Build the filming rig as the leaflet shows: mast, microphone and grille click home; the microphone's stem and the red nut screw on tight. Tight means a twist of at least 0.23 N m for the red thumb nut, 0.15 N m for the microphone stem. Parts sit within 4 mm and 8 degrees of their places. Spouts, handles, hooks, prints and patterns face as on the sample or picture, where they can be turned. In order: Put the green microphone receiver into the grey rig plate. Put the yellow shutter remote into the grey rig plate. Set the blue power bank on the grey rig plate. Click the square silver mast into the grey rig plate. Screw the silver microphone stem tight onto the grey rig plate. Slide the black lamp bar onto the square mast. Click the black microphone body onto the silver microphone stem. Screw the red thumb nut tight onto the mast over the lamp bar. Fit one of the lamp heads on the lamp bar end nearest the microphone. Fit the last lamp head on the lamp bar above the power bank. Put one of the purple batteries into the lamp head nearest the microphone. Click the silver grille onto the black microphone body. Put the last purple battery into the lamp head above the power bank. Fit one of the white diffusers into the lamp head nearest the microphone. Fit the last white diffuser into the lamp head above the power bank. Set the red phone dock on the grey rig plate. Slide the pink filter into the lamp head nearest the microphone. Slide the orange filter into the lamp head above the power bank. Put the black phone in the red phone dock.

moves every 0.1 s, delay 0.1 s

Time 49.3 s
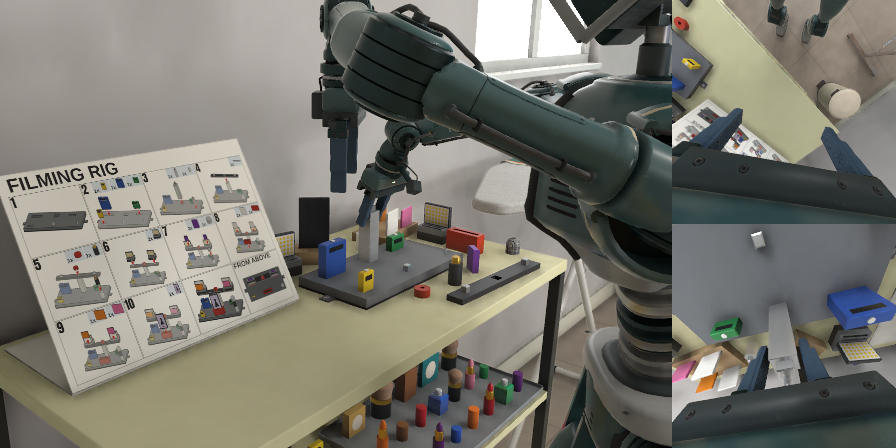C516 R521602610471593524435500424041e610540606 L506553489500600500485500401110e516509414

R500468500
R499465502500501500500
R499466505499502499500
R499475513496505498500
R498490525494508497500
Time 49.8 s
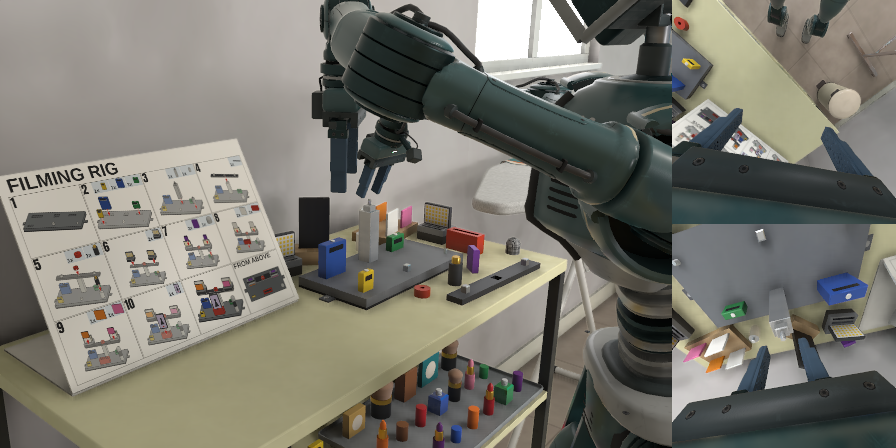C516 R521585612473594523432499426041e610539606 L506553488500600500485500401110e516509414

R498504534492511497504
R498513539491514496500
R498517539491515495500
R499521537491515494500
R500526533491516494500e469493498
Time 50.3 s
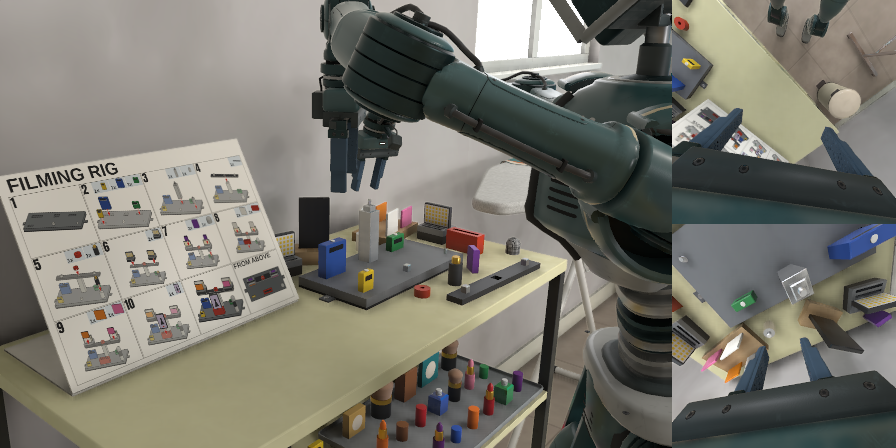C516 R519591631485598512417494445045e600536606 L506553489500600500485500401110e516509414

R500531530492516494500e467494496
R500534524493515494500
R501537517494514494500
R501535510495512495500
R501529506497508496500
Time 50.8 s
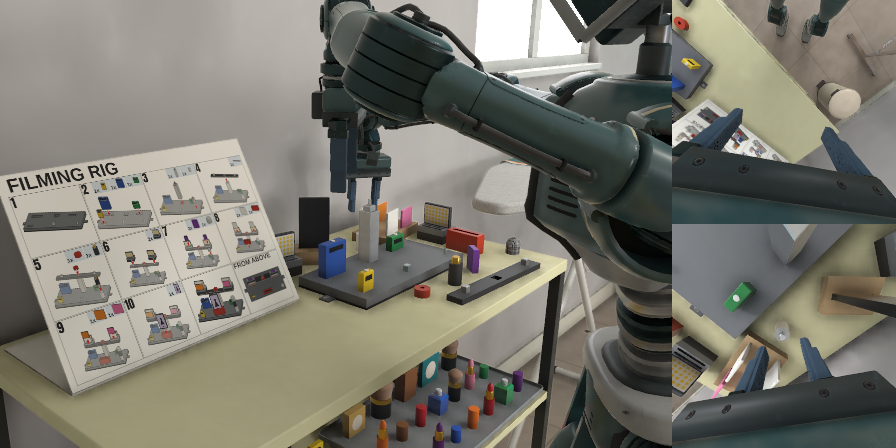C516 R519609641498600500405498469045e582537603 L506553489500600500485500401110e516509414

R501519502499504498500
hold
R500501500
hold
hold
R500507500
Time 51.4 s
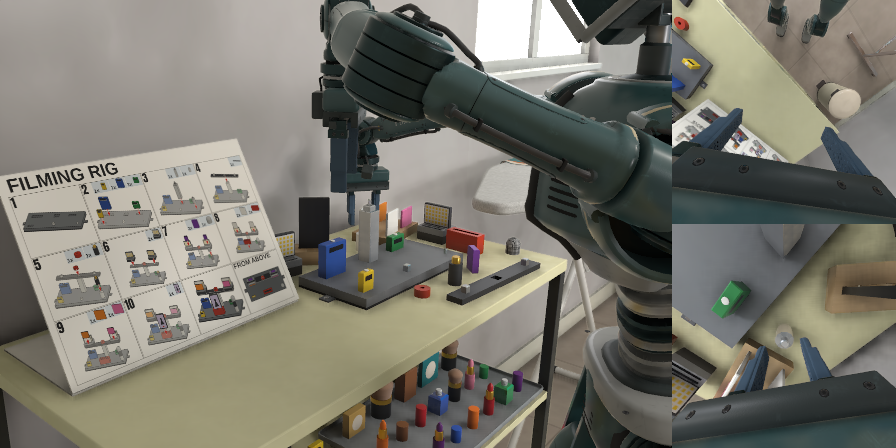C516 R519614642500600499404500472045e579540602 L506553489500600500485500401110e516509414

R500514500
R500520500
R500522500
R500521500
R500517500
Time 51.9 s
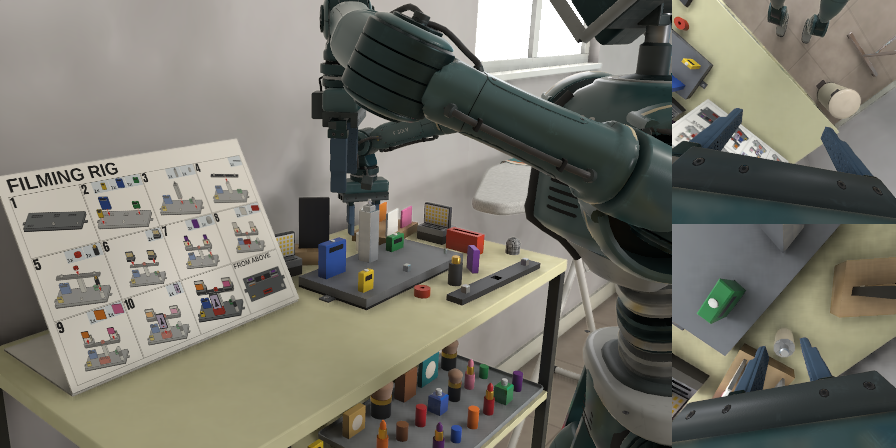C516 R519623642500600499404500472045e576544601 L506553489500600500485500401110e516509414

R500510500
hold
hold
R500500500500500500474
hold
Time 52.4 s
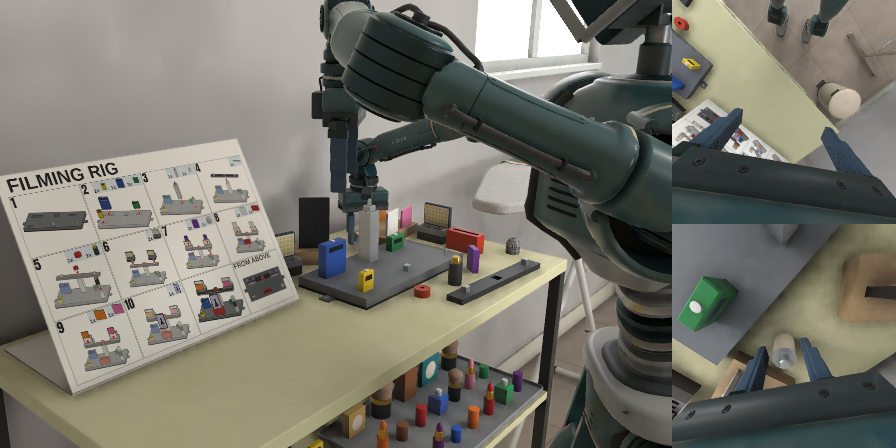C516 R519626642500600499404499472044e576545600 L506553489500600500485500401110e516509414

hold
hold
hold
hold
R500498500
R500490499
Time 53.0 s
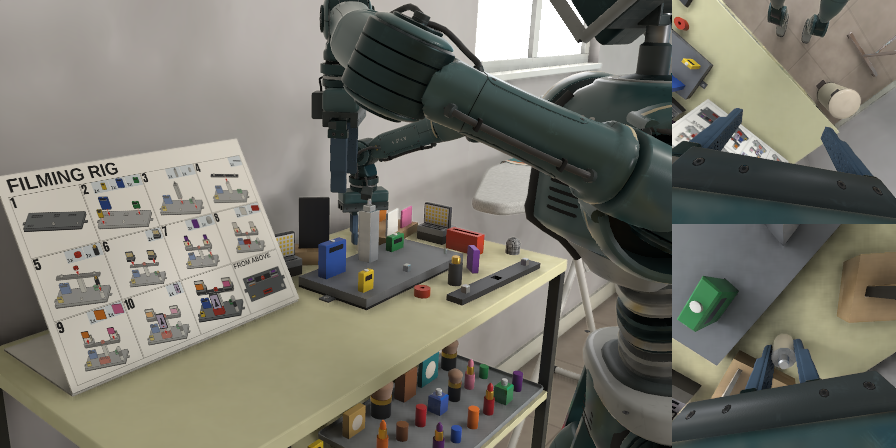C516 R519626642500600499404500472027e576545600 L506553489500600500485500401110e516509414

R502479499500499500500
R508465497500496500500
R516457493499494500500
R528461487499493500500
R539473481500492500500
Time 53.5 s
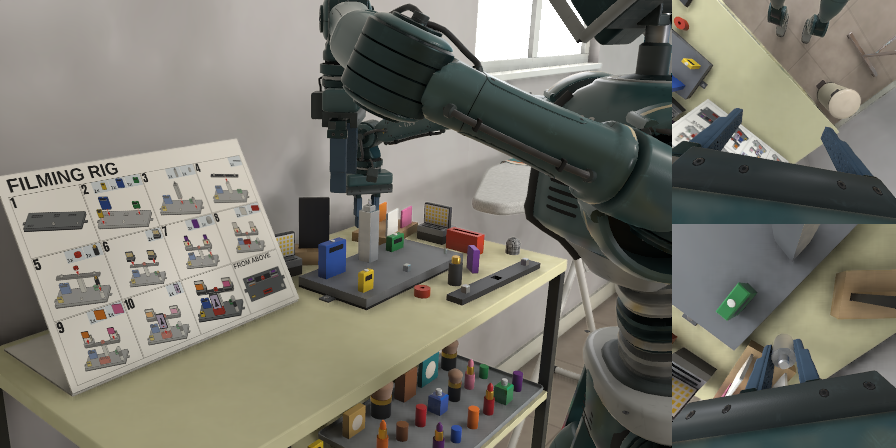C516 R524611640499600499406499466027e590538605 L506553489500600500485500401110e516509414

R547487478500491500500
R550498476499491499500
R551505476499491499500
R550508476499491499500e555519489
R549512477499492500500e553521485
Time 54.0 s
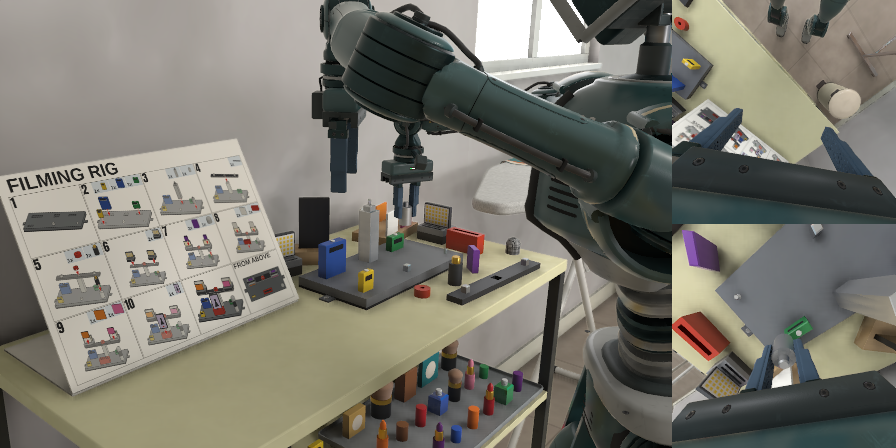C516 R548607629500600500412500452027e622544604 L506553489500600500485500401110e516509414

R545515478499493500500e546519483
R533517485500495499500
R519517491500496499500
R508511496
R503504499
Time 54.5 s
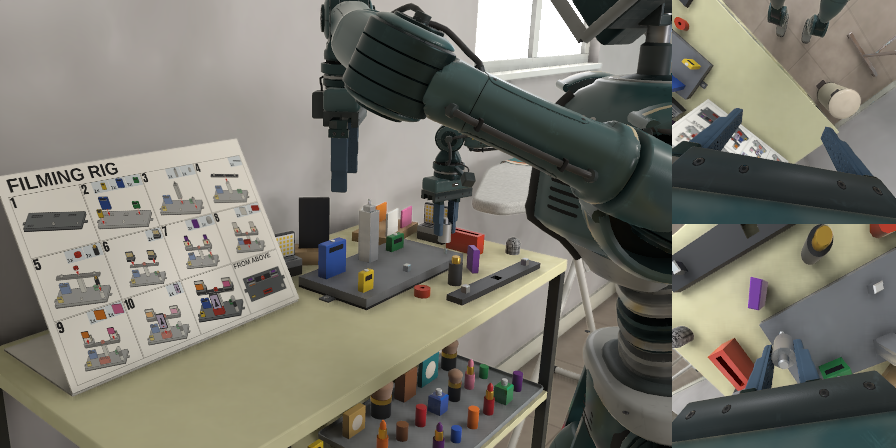C516 R565615621500600500418500443027e637549598 L506553489500600500485500401110e516509414

hold
hold
R499503501
R499506501500500501500
R500507500
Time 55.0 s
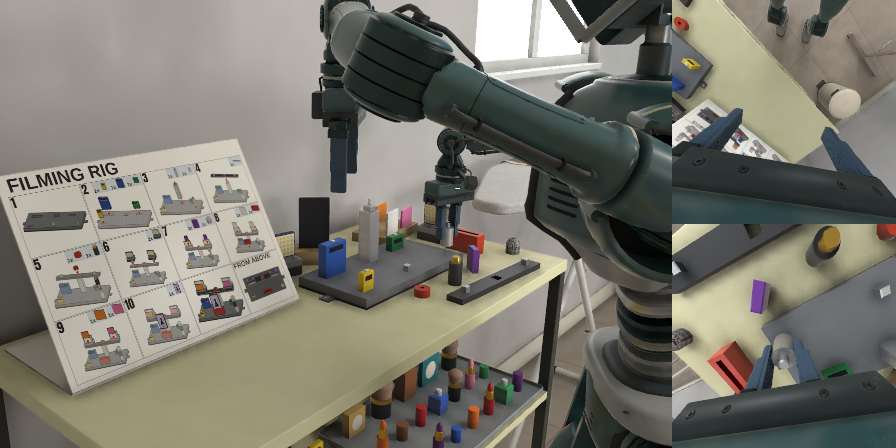C516 R566616621500600499418500443027e636549598 L506553489500600500485500401110e516509414

R501507500
R500508500
R500508500500504500500
R500505500500523500500e499503500
R500503500499543501500e501504499
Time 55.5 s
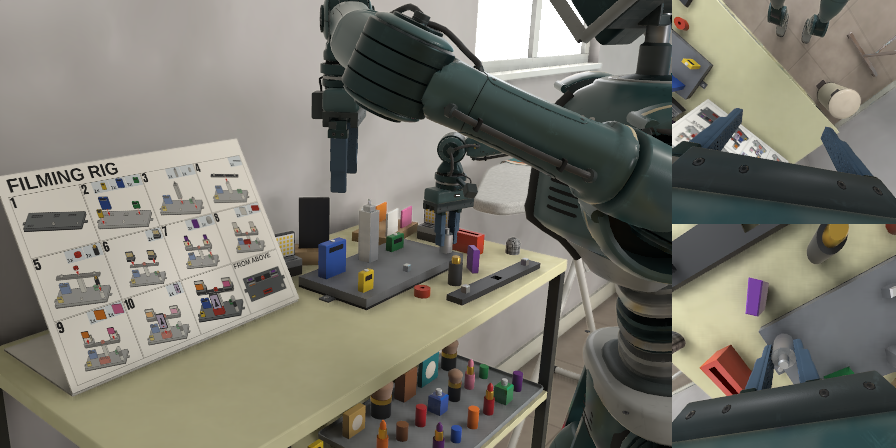C516 R566619621500600500415500447027e636549599 L506553488500600500485500401110e516509414

R500503500499554501500
R500503500499557501500e501503499
R500503500499558501500
R500503500499558501500e500506499
R500503500499557501500
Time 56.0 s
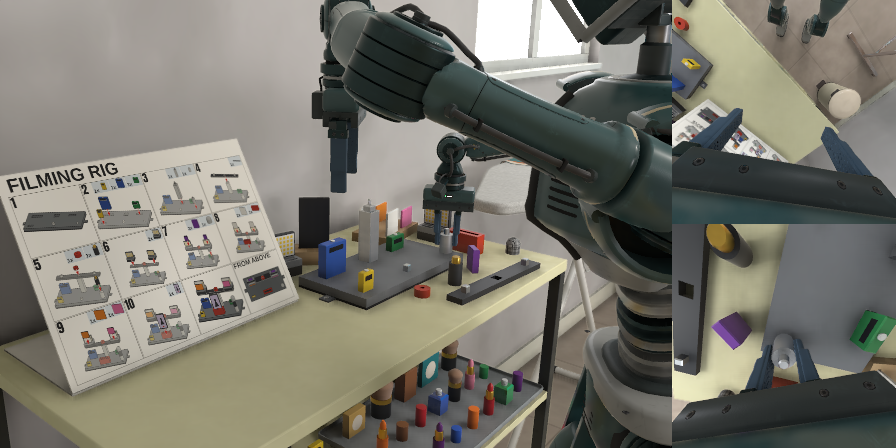C516 R566619621500600500405500531027e636550598 L506553488500600500485500401110e516509414

R500503500499558501500e503505498
R500503500499558501500
R499503500499558501500e500505499
R499503500499558501500
R499503500499557501500e502506498
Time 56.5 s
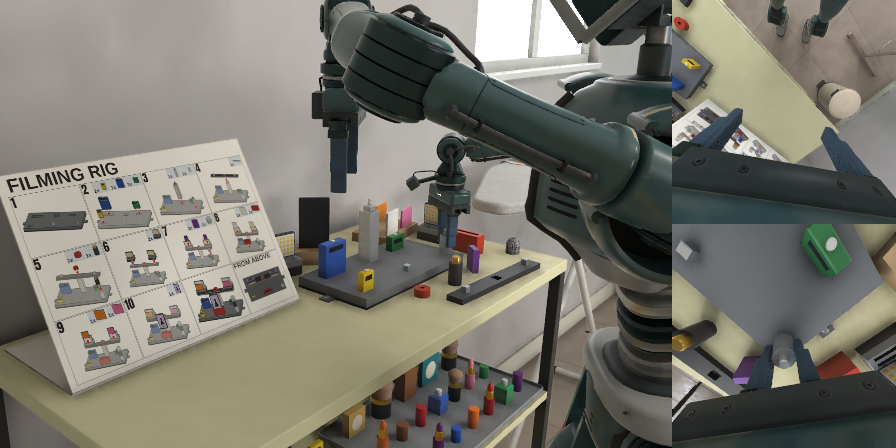C516 R566619621500600500487500599027e636551598 L506553488500600500485500401110e516509414

R499503500499557501500
R499503501499558501500e502506498
R499503501499558501500
R499503501500557501500e502505498
R500503501500557501500
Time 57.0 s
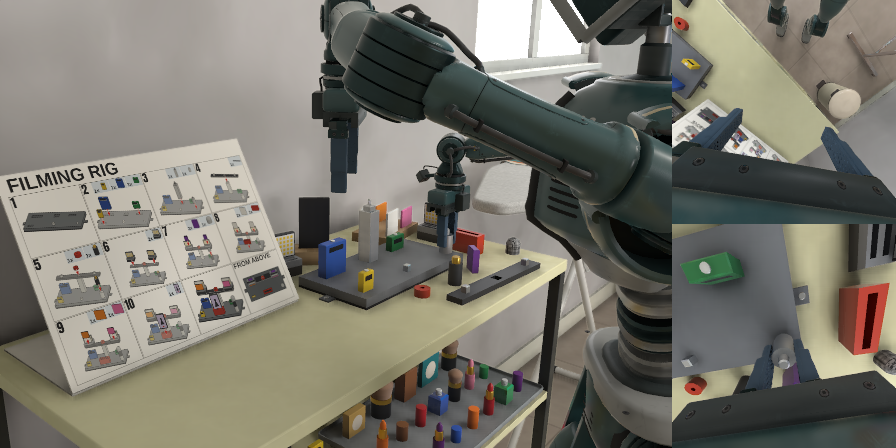C516 R566619621500600500571500571027e636553598 L506553488500600500485500401110e516509414

R500503501499558501500e502506498
R500503501500558501500
R500503501500558501500e501507498
R500503501499558501500
R500503501499558501500e500507498
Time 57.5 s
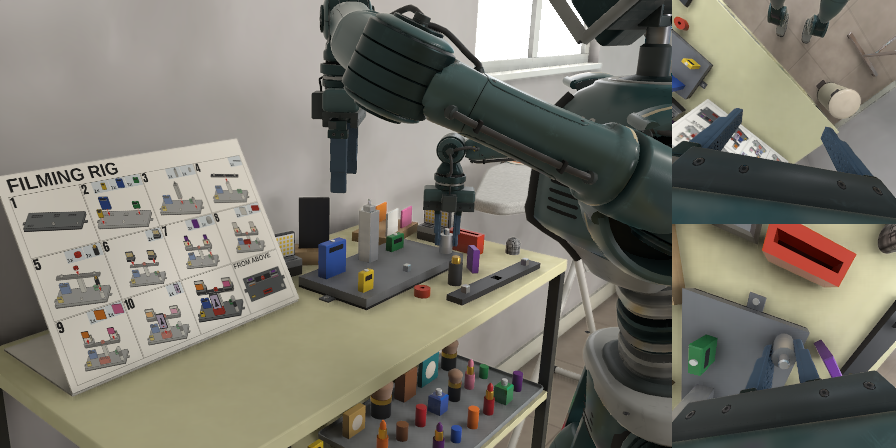C516 R566619621500600500594500467027e637555597 L506553488500600500485500401110e516509414

R500503501500557500500
R500503501500558500500e502508497
R500503501499558501500
R500503501499554500500e502508497
R500503500500535500500
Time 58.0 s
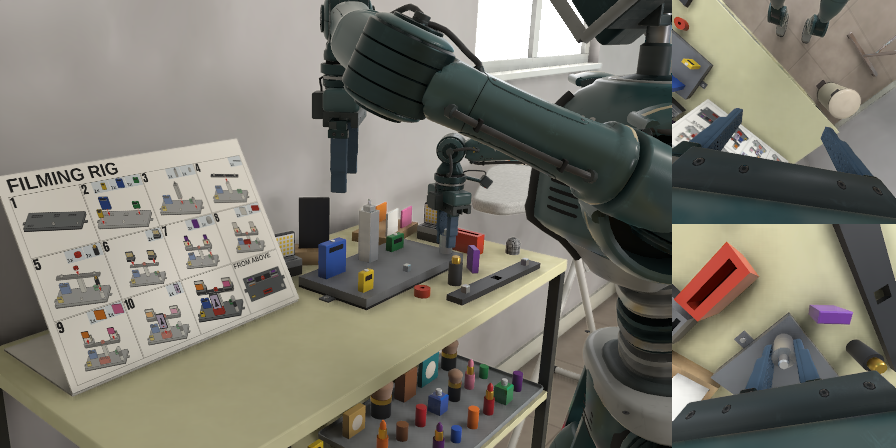C516 R565620621500600500521500402027e637558596 L506553488500600500485500401110e516509414

hold
R500503500499503501500
hold
hold
R501502500500500500510
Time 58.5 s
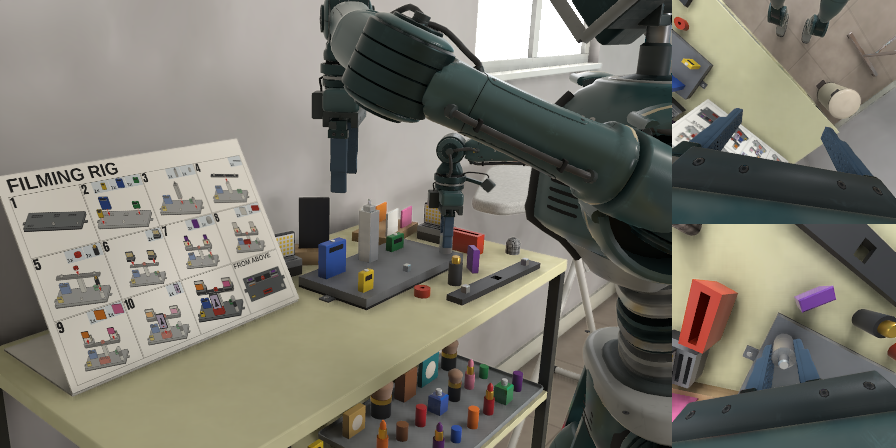C516 R565620621500600500500500400027e637559596 L506553488500600500485500401110e516509414

R501502500500496501509
R501501501500478501500
R500500500500459501500e500497501
R499499500500449500500
R500500500500446500500e500496501
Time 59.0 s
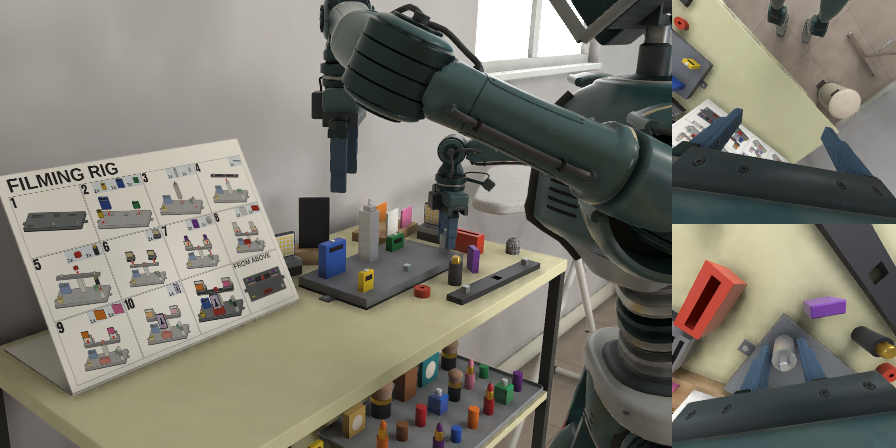C516 R566620621499600500530500404036e637558596 L506553489500600500485500401110e516509414

R500500500500445500500
R500500500500446500500e501498500
R500500500501446501500
R500500500501446501500e501497500
R500500500501446500500
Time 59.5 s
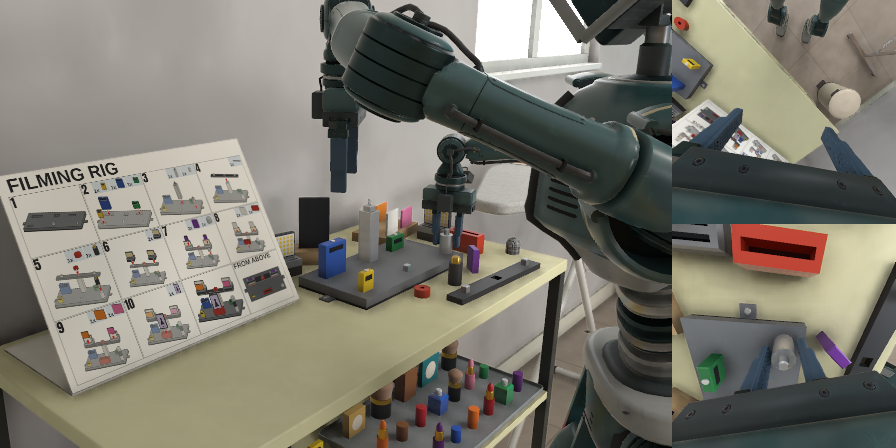C516 R566620621499600499598501480036e637555597 L506553489500600500485500401110e516509414

R500500500500446500500e500496501
R500500500500446500500
R500500500500446500500e499498501
R500500500501446500500
R500500500501446501500e500499500
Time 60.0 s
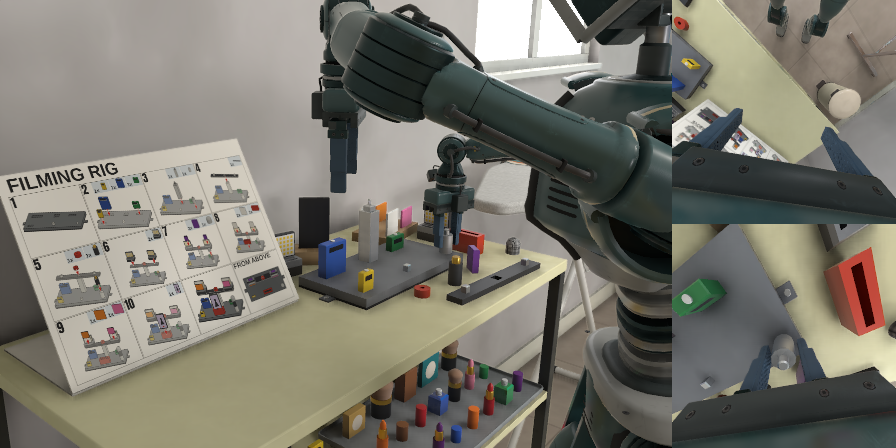C516 R566620621499600499572501569036e637553598 L506553489500600500485500401110e516509414

R500500500500445501500
R500500500500446500500e499497501
R500500500501446500500
R500500500501446500500e500499500
R500500500500446500500
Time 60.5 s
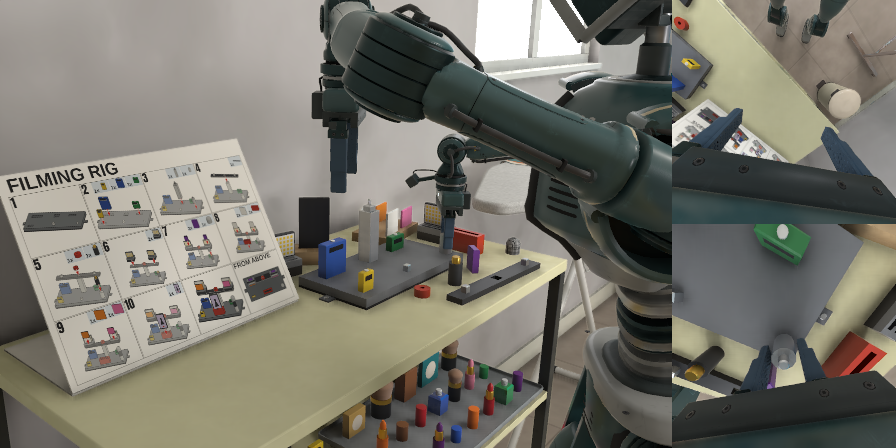C516 R566620621499600500483500599036e637551598 L506553489500600500485500401110e516509414

R500500500500446500500e501498500
R500500500500445500500
R500500500501446500500e501498500
R500500500501446501500
R500500500500446501500e500500500
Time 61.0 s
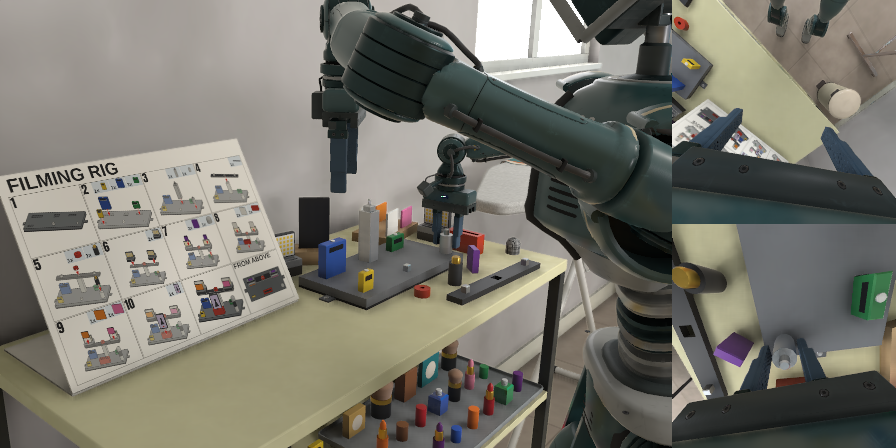C516 R566620621499600500409499541036e637550598 L506553489500600500485500401110e516509414

R500500500500446500500
R500500500500449500500e498499501
R500500500500467500500
R500500500500487500500
hold
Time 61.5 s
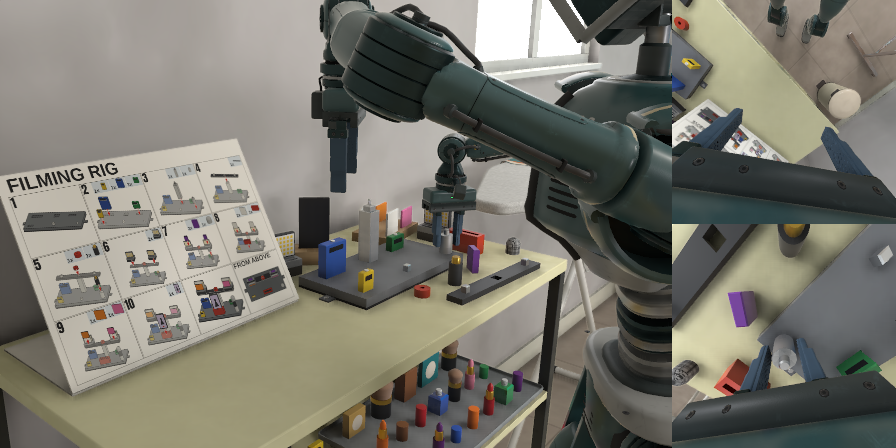C516 R566620621499600499406499466036e636549598 L506553489500600500485500401110e516509414

R500500500500500500485
hold
hold
hold
R500500500500504500500
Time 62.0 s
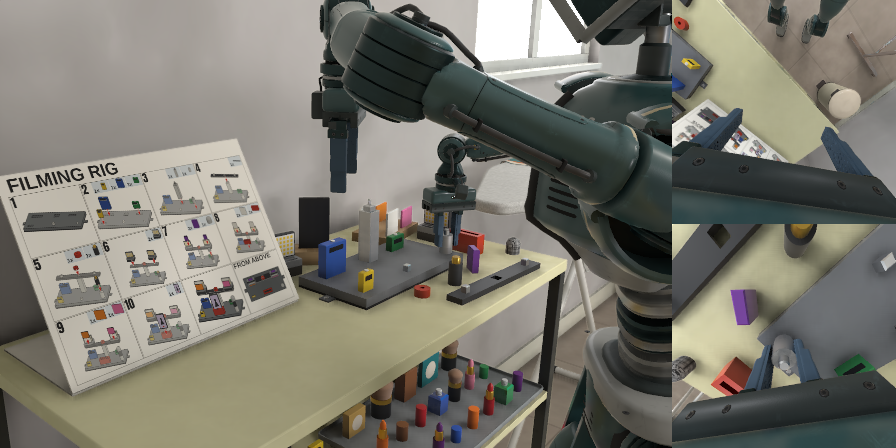C516 R566620621499600499406499465028e636549598 L506553489500600500485500401110e516509414

R500500500500522500493
R500500500500542500500e501503499
R501500500500552499500
R501500500499554499500e501504499
R501500500499555500500
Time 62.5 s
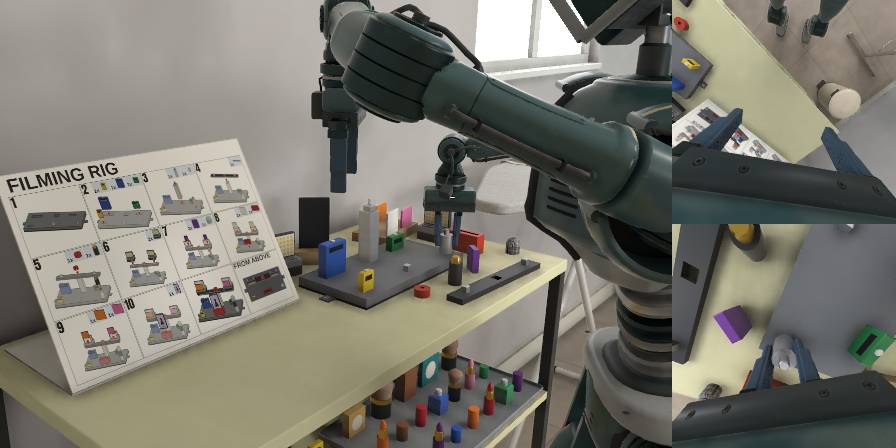C516 R566620621499600500403499523028e637550598 L506553489500600500485500401110e516509414

R501500500499555499500e499503500
R501500500499555499500
R501500500499554500500e500505499
R501500500498554500500
R501500500498555500500
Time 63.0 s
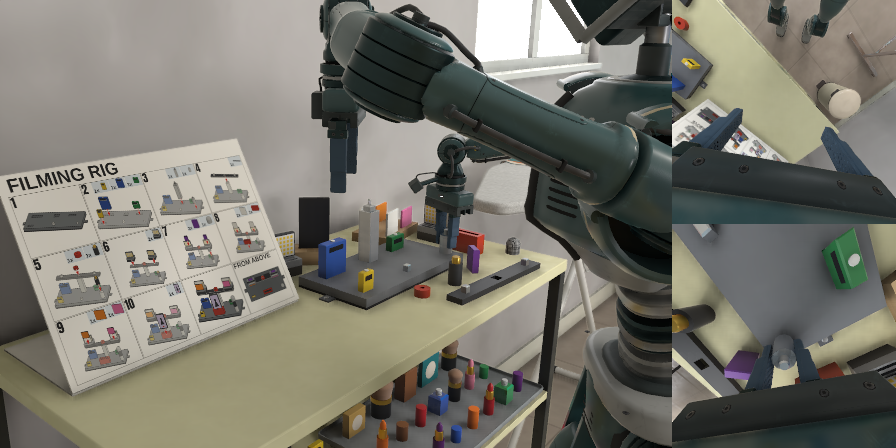C516 R566620621499600501465499594028e637552598 L506553489500600500485500401110e516509414

R501500500498555500500e499503500
R501501500498554501500
R501501500498554501500e502506498
R501501500498555501500
R500501500498555501500e502506498
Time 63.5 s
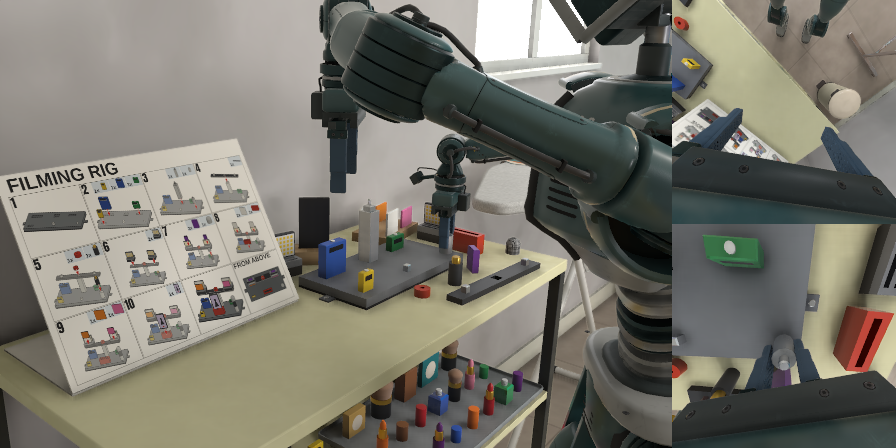C516 R566620621500600501558499581028e636553598 L506553488500600500485500401110e516509414

R500501500498555501500
R500501500498555502500e502505498
R500501500499555502500e503506497
R500501500499554502500
R500501500499554502500e503507497
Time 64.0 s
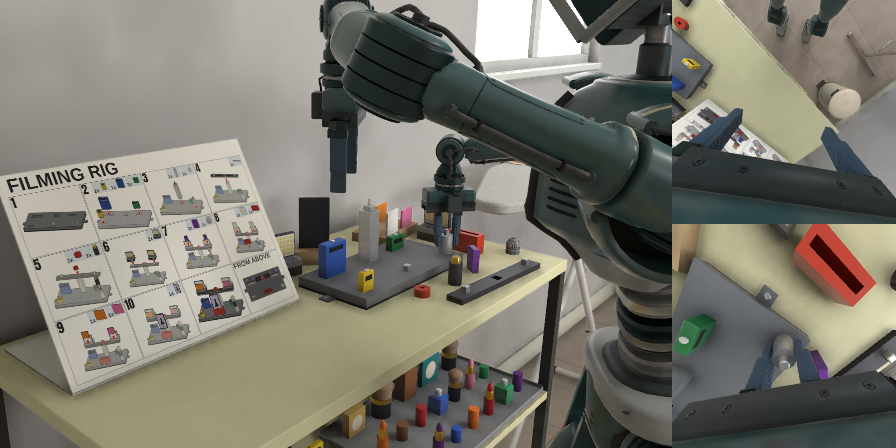C516 R566620621501600500600499497028e636554598 L506553489500600500485500401110e516509414

R500501500499554502500
R500501500500555502500e503507497
R500501500500555502500e502508497
R500501500500554502500
R500501500500554501500e504508496
